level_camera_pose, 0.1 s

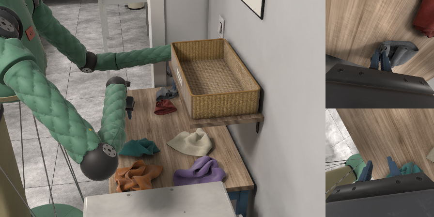R -207 970 1545, 4 93 38, 99 1 -13, 43. L 41 1042 1947, -9 100 -4, -90 -9 -42, 7. Base. Camera 1871, -2 52 86, 100 3 0
R448743636504593538599501487043 L510760737491600496410491458007 B500500500

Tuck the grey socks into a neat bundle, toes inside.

L508757736496600498408495461007
